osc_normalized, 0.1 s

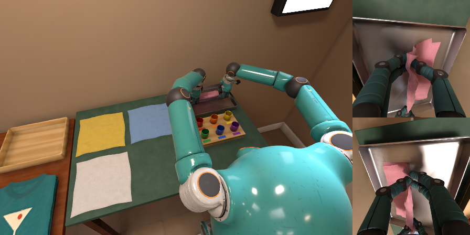R 656 -141 904, 25 0 -97, -97 -1 -25, 0, tips 0 -7 146, 12 4 148, -12 5 147. L 662 43 896, 23 0 -97, 97 1 23, 0, tips 0 6 144, 12 -7 146, -12 -7 145. Base. Camera -110 345 1685, 64 -16 -75, -26 -97 -1

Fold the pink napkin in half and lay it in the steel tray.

[-0.023, -0.003, -0.033, 0.000, 0.013, -0.001, 1.00, 0.000, 0.000, 0.000, 0.000, 0.000, 0.000, 0.000, 0.000, 0.000, -0.028, 0.003, -0.023, 0.012, 0.026, 0.000, 1.00, 0.000, 0.000, 0.000, 0.000, 0.000, 0.000, 0.000, 0.000, 0.000, 0.000, 0.000, 0.000]
